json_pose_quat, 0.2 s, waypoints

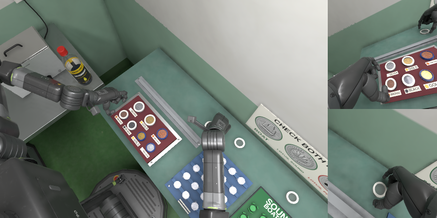R 621 -53 22, -4 24 -97, 99 16 0, 48, tips 15 4 124, 15 90 124, 6 43 74, -10 40 66, -21 39 59. L 372 253 83, 4 -24 -97, -99 -17 0, 30, tips 15 -16 107, 16 -78 107, 6 -44 74, -10 -40 66, -22 -39 60. Base. Camera 337 -203 911, 19 35 -92, 76 -64 -9
{"right": {"position": [0.621, -0.053, 0.022], "rotation": [0.092, -0.643, -0.756, -0.079], "gripper": 0.048, "thumb": [0.015, 0.004, 0.124], "index": [0.015, 0.090, 0.124], "middle": [0.006, 0.043, 0.074], "ring": [-0.010, 0.040, 0.066], "little": [-0.021, 0.039, 0.059]}, "left": {"position": [0.372, 0.253, 0.083], "rotation": [0.079, 0.757, -0.641, 0.095], "gripper": 0.030, "thumb": [0.015, -0.016, 0.107], "index": [0.016, -0.078, 0.107], "middle": [0.006, -0.044, 0.074], "ring": [-0.010, -0.040, 0.066], "little": [-0.022, -0.039, 0.060]}, "base": [0.000, 0.000, 0.000]}

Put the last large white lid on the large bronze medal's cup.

{"right": {"position": [0.621, -0.053, 0.004], "rotation": [0.096, -0.642, -0.756, -0.080], "gripper": 0.041, "thumb": [0.015, 0.009, 0.116], "index": [0.015, 0.085, 0.116]}, "left": {"thumb": [0.015, -0.015, 0.107], "middle": [0.006, -0.043, 0.074], "ring": [-0.010, -0.040, 0.065], "little": [-0.021, -0.039, 0.059]}}
